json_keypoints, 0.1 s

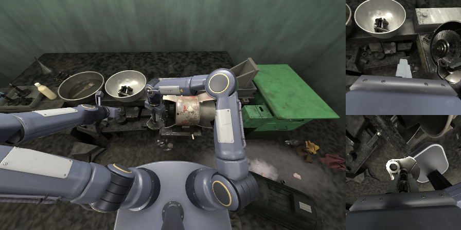R 433 112 238, -16 8 -98, -54 -84 2, 24. L 452 326 296, 66 -12 -74, -18 -98 1, 0. Base. Head 0 56. Camera 44 2 849, 56 0 -83, 0 -100 0
{"right": {"points": [452.8, 102.4, 356.2, 445.0, 130.7, 237.7, 421.1, 93.7, 238.7]}, "left": {"points": [372.6, 340.6, 385.0, 450.1, 316.0, 296.1, 453.6, 335.7, 296.0]}, "base": [0.0, 0.0, 0.000], "head": [0.001, 0.977]}

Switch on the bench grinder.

{"right": {"points": [453.3, 102.1, 359.7, 438.7, 120.3, 241.5, 427.9, 103.5, 242.0]}, "left": {"points": [372.5, 340.6, 385.1, 450.0, 316.0, 296.3, 453.5, 335.7, 296.1]}, "base": [-0.1, -0.2, 0.000]}
